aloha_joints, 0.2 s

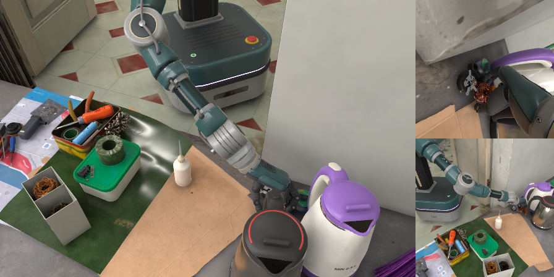R joints 51 25 -72 46 100 -22 -79, 697 -126 24, 41 -10 -91, 44 89 10, 57, tips 15 9 125, 23 82 126, 6 81 125, -10 40 66, -21 39 59. Torso joints 164. Camera 1061 -455 785, -62 26 -74, 40 92 -1
[0.884, 0.440, -1.265, 0.803, 1.746, -0.383, -1.371, 0.60, 0.015, 0.009, 0.125, 0.023, 0.082, 0.126, 0.006, 0.081, 0.125, -0.010, 0.040, 0.066, -0.021, 0.039, 0.059, 0.164]

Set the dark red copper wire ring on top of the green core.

[0.884, 0.439, -1.265, 0.802, 1.747, -0.383, -1.371, 0.52, 0.015, 0.012, 0.125, 0.023, 0.078, 0.126, 0.006, 0.076, 0.125, -0.011, 0.040, 0.066, -0.021, 0.039, 0.059, 0.164]
